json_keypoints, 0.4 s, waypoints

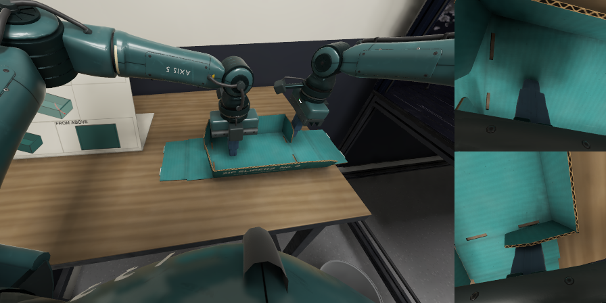R 550 -119 832, 5 13 -99, 96 26 8, 0. L 464 48 815, 0 0 -100, 25 -97 0, 0. Base. Head 8 46. Camera 108 12 1177, 69 10 -71, 14 -99 0
{"right": {"points": [543.5, -134.3, 950.6, 540.1, -121.4, 831.0, 559.4, -116.3, 832.7]}, "left": {"points": [463.5, 47.8, 934.8, 466.5, 38.3, 814.8, 461.4, 57.6, 814.8]}, "base": [0.0, 0.0, 0.000], "head": [0.145, 0.797]}

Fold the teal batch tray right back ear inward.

{"right": {"points": [557.0, -85.8, 947.5, 543.2, -72.8, 828.6, 562.5, -67.6, 828.6]}, "left": {"points": [463.8, 47.8, 925.9, 466.4, 38.2, 805.9, 461.3, 57.7, 805.9]}, "base": [0.1, 0.0, 0.000]}
